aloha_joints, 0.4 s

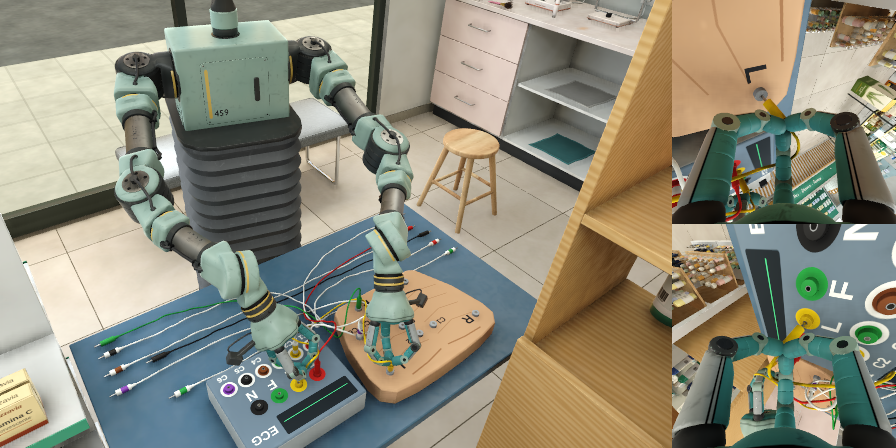R joints 73 11 -76 45 -117 61 29, 740 -42 107, 40 39 -83, -90 33 -28, 1, tips 0 -9 132, 6 3 130, -7 7 133. L joints 74 14 -83 44 -129 56 65, 773 127 92, 54 -15 -83, 64 72 28, 1, tips 0 9 133, 5 -3 130, -8 -6 133. Torso joints 414. Base. Camera 1313 -240 929, -73 32 -61, 37 93 4
[1.290, 0.244, -1.453, 0.772, -2.252, 0.972, 1.129, 0.00, 0.000, 0.009, 0.133, 0.005, -0.003, 0.130, -0.008, -0.006, 0.133, 1.273, 0.193, -1.328, 0.781, -2.050, 1.058, 0.503, 0.01, 0.000, -0.009, 0.132, 0.006, 0.003, 0.130, -0.007, 0.007, 0.133, 0.414, 0.000, 0.000, 0.000]

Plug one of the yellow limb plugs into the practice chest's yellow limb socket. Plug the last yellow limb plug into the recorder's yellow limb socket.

[1.283, 0.288, -1.464, 0.852, -2.279, 0.983, 1.176, 0.00, 0.000, 0.001, 0.127, -0.001, 0.001, 0.125, 0.002, 0.001, 0.124, 1.264, 0.229, -1.333, 0.836, -2.060, 1.058, 0.527, 0.00, 0.000, 0.000, 0.127, 0.000, 0.000, 0.125, 0.003, -0.002, 0.124, 0.414, 0.000, 0.000, 0.000]
